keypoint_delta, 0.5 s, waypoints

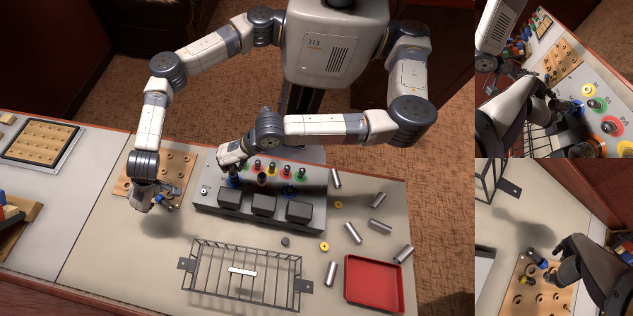R -299 761 269, 1 91 41, -53 35 -77, 26, tips 15 18 124, 15 75 125, 7 43 74, -10 40 66, -22 39 59. L -46 692 341, -2 99 -17, 98 -2 -18, 15, tips 15 -25 124, 15 -66 125, 7 -45 63, -10 -42 56, -22 -42 51. Base. Camera 854, -4 88 47, 100 4 0

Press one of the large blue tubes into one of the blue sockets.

R484527516500500499500496509t501500500i500500500m500500500r500500500l500500500 L500504500485500503515500497t500490498i502509497m500500500r500501501l501500500 B500500500
